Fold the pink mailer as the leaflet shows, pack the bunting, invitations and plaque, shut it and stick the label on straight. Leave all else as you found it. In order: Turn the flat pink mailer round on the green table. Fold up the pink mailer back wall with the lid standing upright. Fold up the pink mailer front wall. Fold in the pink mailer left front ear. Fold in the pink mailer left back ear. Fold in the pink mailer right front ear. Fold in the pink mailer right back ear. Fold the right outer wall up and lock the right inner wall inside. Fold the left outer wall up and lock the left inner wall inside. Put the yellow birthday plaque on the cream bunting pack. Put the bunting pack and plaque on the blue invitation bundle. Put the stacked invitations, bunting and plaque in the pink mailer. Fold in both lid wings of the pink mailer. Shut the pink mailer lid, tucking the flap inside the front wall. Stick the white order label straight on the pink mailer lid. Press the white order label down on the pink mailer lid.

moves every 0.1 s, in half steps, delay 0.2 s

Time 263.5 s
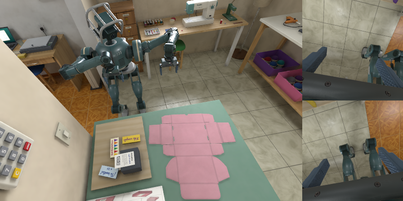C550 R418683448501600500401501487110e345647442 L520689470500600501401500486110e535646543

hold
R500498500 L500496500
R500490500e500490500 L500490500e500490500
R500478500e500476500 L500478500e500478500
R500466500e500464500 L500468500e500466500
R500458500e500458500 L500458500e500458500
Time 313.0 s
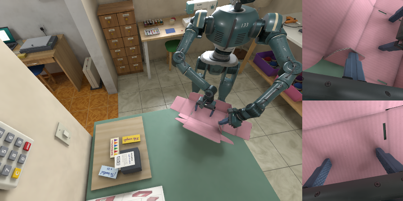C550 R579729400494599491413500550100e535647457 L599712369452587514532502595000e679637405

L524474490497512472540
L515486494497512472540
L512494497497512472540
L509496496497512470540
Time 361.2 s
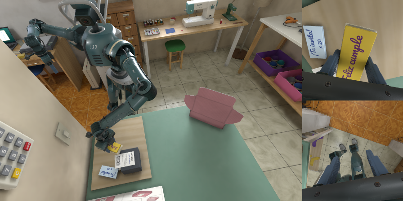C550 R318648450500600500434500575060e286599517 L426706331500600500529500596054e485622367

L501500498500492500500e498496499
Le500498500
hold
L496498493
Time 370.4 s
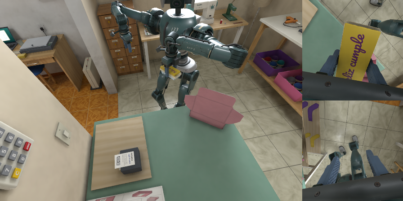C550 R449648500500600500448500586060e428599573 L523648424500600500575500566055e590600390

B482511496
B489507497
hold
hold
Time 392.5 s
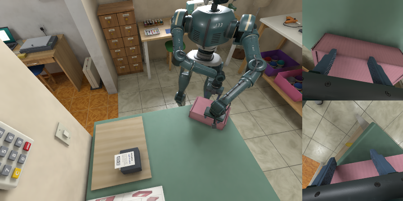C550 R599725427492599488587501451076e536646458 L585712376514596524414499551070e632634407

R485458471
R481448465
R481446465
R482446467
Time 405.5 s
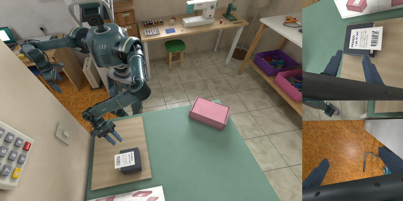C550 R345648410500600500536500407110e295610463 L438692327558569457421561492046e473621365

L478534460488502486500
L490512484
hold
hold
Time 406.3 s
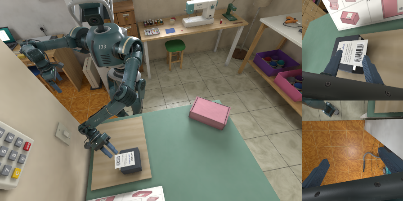C550 R345648410500600500536500407110e295610463 L434702317564558451428568487046e460628365

L514536482
L533524482
L536502487
L524484496500500500474
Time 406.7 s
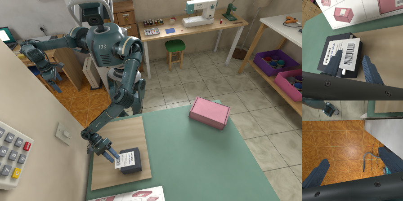C550 R345648410500600500536500407110e295610463 L436711313564558450428568487046e457635366

L511478502
L502484501500500500460
L498490500500500500467
L496492499
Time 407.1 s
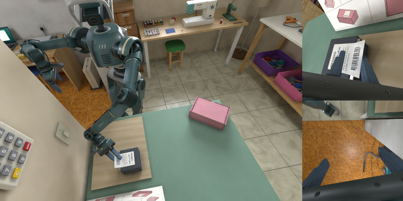C550 R345648410500600500536500407110e295610463 L439708313564558450428568487024e461632365

hold
L498498499
hold
L498500499
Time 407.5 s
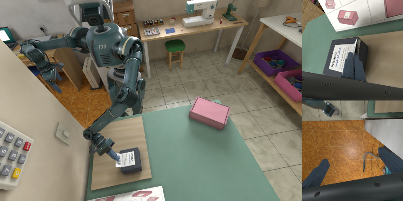C550 R345648409500600500536500407110e295610463 L439707313564558450428568488000e461632365

hold
hold
hold
L506460507
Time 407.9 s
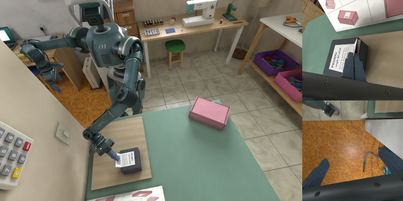C550 R345648410500600500536500407110e295610463 L439707313564558450428568488000e461632365

L512418516500502500500e541440492
L513396528500508500500
L507406537500516498500
L496430544499524496500
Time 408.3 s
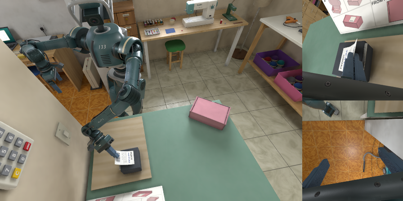C550 R345648409500600500536500407110e295610463 L440696315563558449428568489000e465626364

L487452548499532496500
L478464553499536494500
L470466555497536495500e511472503
L465470558499536494500
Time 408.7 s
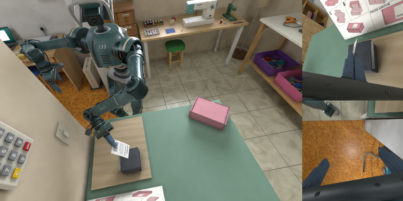C550 R345648410500600500536500407110e295610463 L438682326551557435428570505000e477615365

L461472561499536496500
L457476562499536496500
L454476563499536496500
L446478567499536494500e468480497
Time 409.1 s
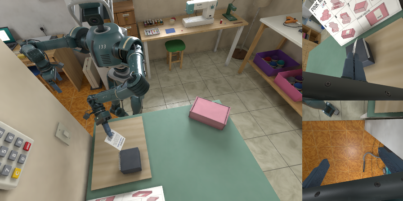C550 R345648410500600500536500407110e295610463 L430676338533555423434572523000e477611365

L443480571499536494500e456482498
L440482574499536496500e449488500
L438484577499536496500e442492500
L435486580497536497500e432494500
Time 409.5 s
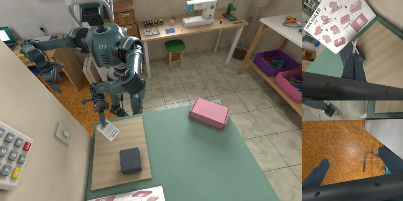C550 R345648410500600500536500407110e295610463 L420672351516554417443574537000e471608365

L436488577497534497500e427486503
L458494549500522498500e448484506
hold
hold
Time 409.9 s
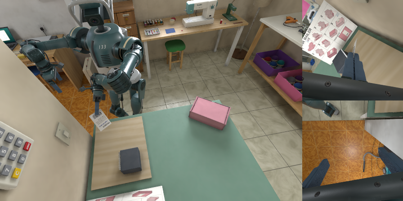C550 R345648410500600500536500407110e295610463 L407668367496552415456575548000e458606366

hold
hold
hold
B498501501
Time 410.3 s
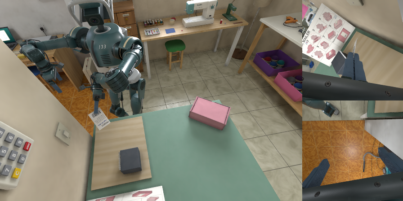C550 R345648410500600500536500407110e295610463 L406669368495553415456575549000e455604366

B492505503
B482511506
B473517509
B464522512
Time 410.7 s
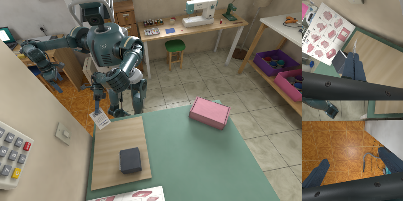C550 R347648410501600500537500407110e296610463 L408669369496553415456575549000e457604367

B457527514
B451530516
B446533518
B443535519
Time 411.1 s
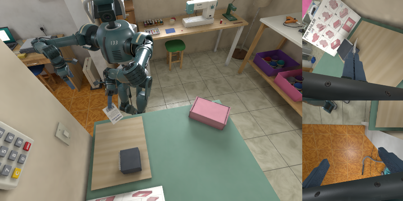C550 R366648417500600500540500408110e311610467 L428669378499553415454575547000e474604376

B441537520
B441536520
B442535520
B445533519
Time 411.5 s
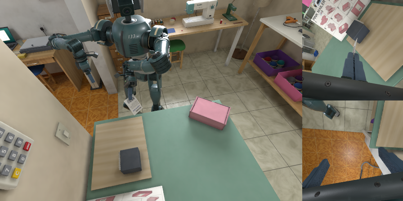C550 R395648428500600500545500411110e336610475 L459669393503553415451575545000e504604394

B449531517
B455528515
B463523513
B470518510
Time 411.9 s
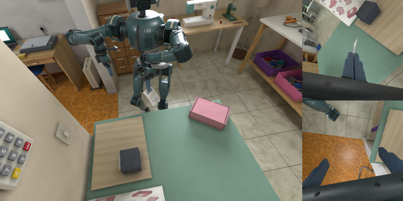C550 R420648441500600500550500413110e360610485 L486668409508552415449575542000e532604412

B479513507
B488508504
hold
hold
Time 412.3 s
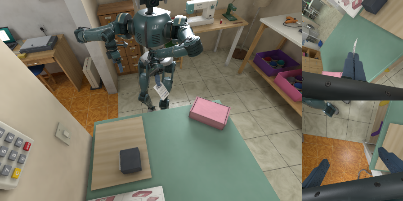C550 R434647448500600500552500415110e374610491 L501668418510552415448575540000e549604425

hold
hold
hold
hold
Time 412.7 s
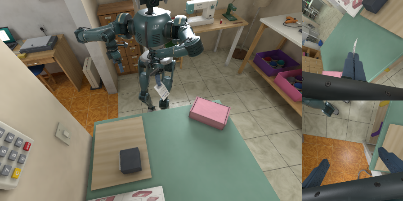C550 R433648447500600500552500415110e374610491 L500669417510553416448575540000e549604424

hold
hold
B501503506
B503508518
B504515532
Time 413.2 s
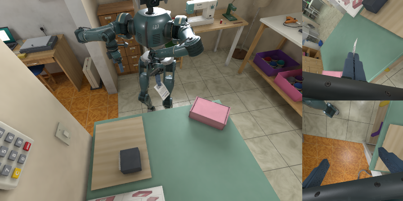C550 R433648447500600500552500415110e375610490 L500668417510553416448575540000e550604425

B506521545
B507527556
B508531564
B508535571
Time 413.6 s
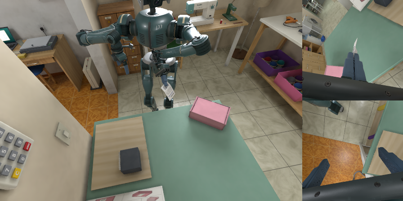C550 R445648440501600500559500419110e382610478 L514668415517552417445575536000e562604426

B509537576
B509537578
B508535575
B508534572
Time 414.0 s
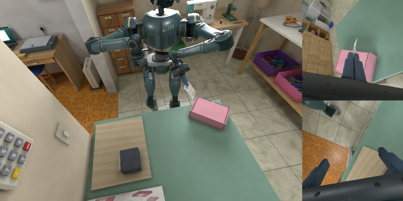C550 R482648422500600500576500435110e416610442 L555669415536553423438575522000e603604438

B508531565
B507527556
B505521545
B504515533
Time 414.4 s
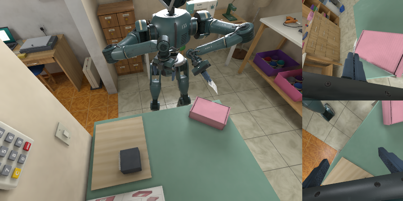C550 R513648415500600500587500450110e440610425 L586669421549553431435575511000e625604451

B503509520
hold
hold
hold
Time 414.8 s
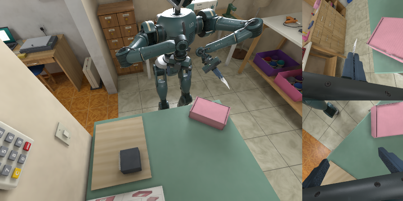C550 R531648414500600500592500460110e458610416 L604669427556553436434575504000e640604461

hold
hold
hold
hold
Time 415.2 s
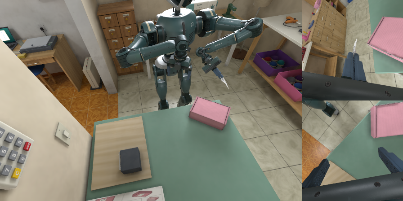C550 R531648414500600500591500459110e457610416 L603668427556553436434575504000e639604461

R515506494500500498500 L495502472498516499500
R531514490497502497500 L491504447498532499500
R538518489497502495500 L490502433497540497500
R536518489497502495500 L488502435497540497500
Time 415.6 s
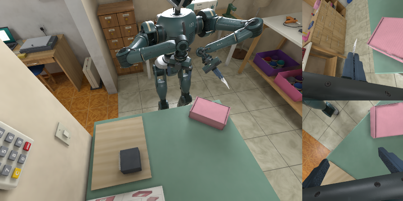C550 R533648413501600500591499459110e460610415 L602669424552552432435576508000e641603462

R534518488497502495500 L485504438495540497500
R538518487497502495500 L483506440496540499500e536512530
R538518489497502495500 L483506447498540499500e546532536
R538516489497502495500 L481504455498540499500e542530535
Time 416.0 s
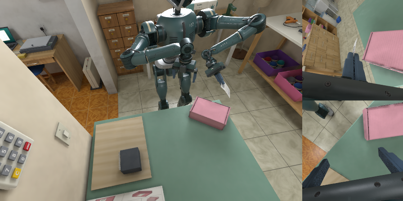C550 R539652411504600498591495458110e463612414 L600670412534549420440577522000e644601466

R536516489497502495500 L477504458495542497500e537532534
R534518488497502495500 L476506461495540497500e530528530
R536518487497502495500 L477508464495540497500e523518525
R538516487497504495500 L478508468496540499500e515504519
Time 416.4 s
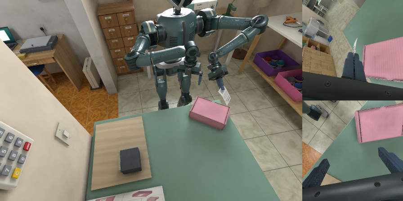C550 R547655409508600495590491457110e469613413 L596671402510547412450579536000e652607472

R536516489497502495500 L478510477498540499500e515504519
R536518489497502495500 L477512483497540497500e514508517
R536518489497502495500 L478512485495540497500e512512514
R536516487497502495500 L478512485496542499500e512518514
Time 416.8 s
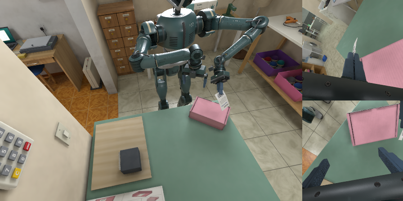C550 R556660406512599493589486456110e476616412 L591673395482544412465581547000e656610477

R536516489497502495500 L480514493498540499500
R536516489497502495500 L481516498498540499500
R536516489497502495500 L484518504495540497500
R536518487497502495500 L487522507495540497500
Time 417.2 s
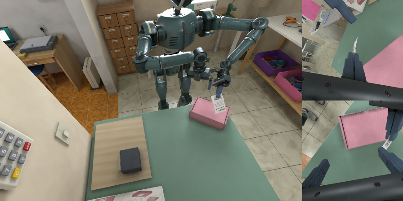C550 R564663403515598490587482455110e481617411 L586676392458542420481583553000e659615480

R536518487497502495500 L488522511495540497500
R536518489497502495500 L491522513498540499500
R536516489497502495500 L496524515497540497500
R536516489497502495500 L501526520495540497500
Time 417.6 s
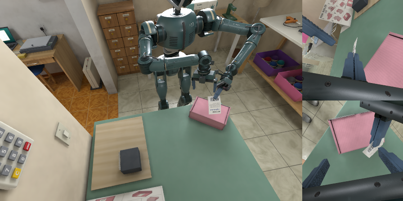C550 R571667401518598488586478454110e487620411 L584680394437540434498585553000e661628485

R536516487497502495500 L506528525496540499500
R536516487497502495500 L507528527498540499500
R536516489497502495500 L507528527497540497500
R535516490497502495500 L507526527495538497500
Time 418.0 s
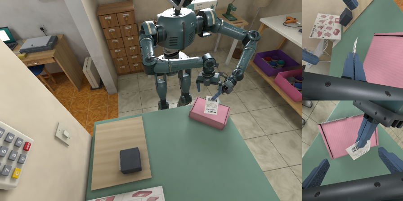C550 R579670398522597485584474453110e493622412 L585686399421540453514586549000e660639487

R521510493 L504518517498524499500
hold
R500500500
hold
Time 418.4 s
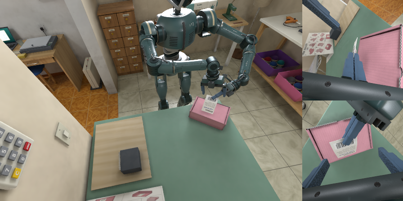C550 R584673396524596483583471453110e496623413 L586690403413540470525587543000e658642485

R500502500500502500460 L500502500
R494518493500500500460 L494516493
R491536488500500500460 L489530490500502502500
R487546482 L492534494
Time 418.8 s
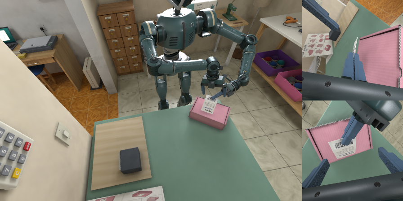C550 R584673396524596483583471452110e496623413 L586690403413540470525587543000e658642485

R487544482 L500530502
R488544484500500500460 L507526511
R488546484500500500460 L508526515
R488548484500500500460 L510528514
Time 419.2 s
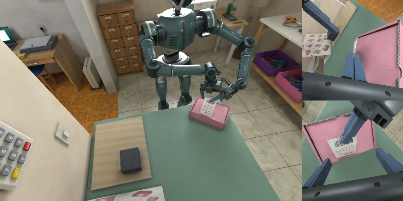C550 R582682393524596483583471452090e494629413 L585697402413539471525587543000e655647484

R488546486500500500460 L507530513
R493546489500500500466 L507530511
R496546493 L504528509
R497550497 L504530507
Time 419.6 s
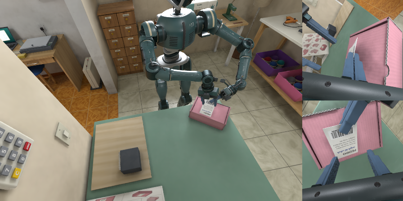C550 R579691390524596483583471452059e493632413 L586702405413539471525587543000e655649486

R500548498 L503528503
R500540500 L502518501
R500532500
R500530500
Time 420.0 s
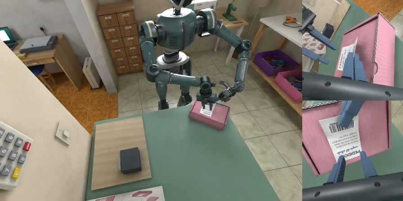C550 R579702389524596483583471452034e493638414 L587709407413539471525587543000e654652486

R500526500 L500500500
R502506501
R504486509
R517484529
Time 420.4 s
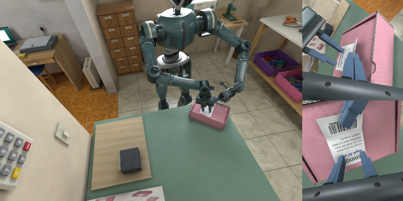C550 R579708389524596483583471453034e494641415 L587709407413539471525587543000e654652486

R526494547
R522512540
R511524518 L500500500500500500514
R503518503 L500498498
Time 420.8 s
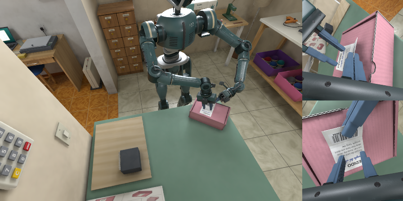C550 R583706396524596483583471453034e497641416 L587709407413539471525587543000e654652486

R500508502 L500494498
L500494498
R500506500 L504492501
L531482509
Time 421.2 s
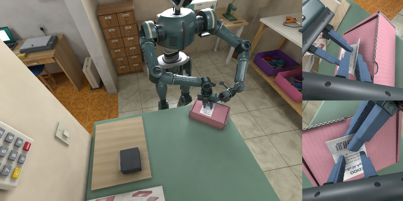C550 R583708397524596483583471452034e497642416 L587708406413539471525587543014e654652486

L561470520500500500516
L577458537
R500504502 L578454549
R503494503 L566464533
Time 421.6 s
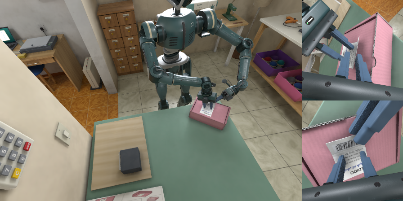C550 R583708397524596483583471452034e497642416 L595703409413539471525587543021e659647492

R507484513e501484496 L556478509
R521482534 L549486496
R529492553 L549486496
R525510543 L549484496
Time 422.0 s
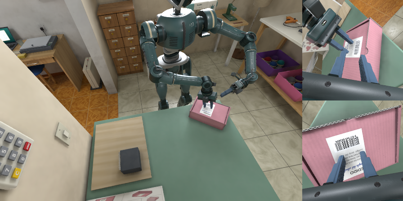C550 R584707398524596483583471453034e498640416 L607697415413539471525587543030e663644498

R511526520 L547486497
R500522502 L528492497
hold
hold
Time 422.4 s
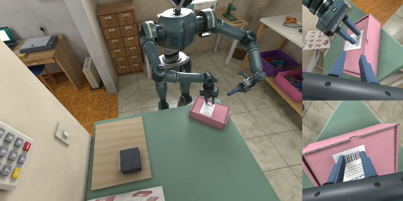C550 R589709406524596483583471452034e502641417 L619694414413539471525587543030e664642498

hold
hold
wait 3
R500484500 L505492495500500500540
R498462500 L512482491
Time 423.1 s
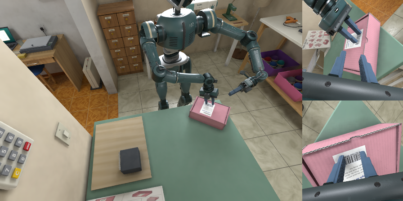C550 R588709406524596483583471452034e502641417 L619694414413539471525587543030e663642498

R489434497 L518474489
R476422495500500500536 L517476492
R467418498 L517476492
R459420502 L517476492
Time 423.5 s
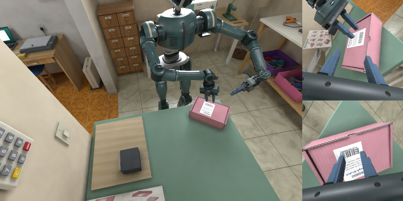C550 R586697405524596483583471452036e498636415 L622689412413539471525587543062e664640497

R452426507 L517476492
R447428509 L516476490
R443430512 L516476490
R447436511 L516478490
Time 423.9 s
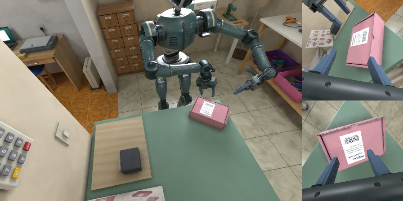C550 R577681407524596483583471452070e488628412 L625684410413539471525587543070e664639496

R468460506 L509486496
R488486501 L504494499
R500500500
hold
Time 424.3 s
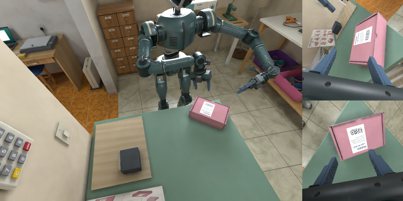C550 R569672408524596483583471452070e481624411 L627681409413539471525587543070e664638495

hold
hold
R500500500
hold
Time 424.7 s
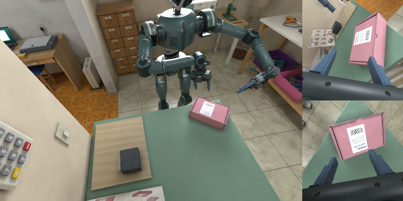C550 R569672408524596483583471452070e481624411 L627681409413539471525587543070e664637495

hold
hold
hold
hold
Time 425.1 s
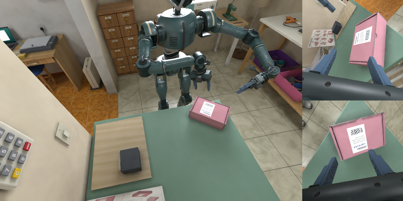C550 R569672408524596483583471452070e481624411 L627681409413539471525587543070e664637495

done
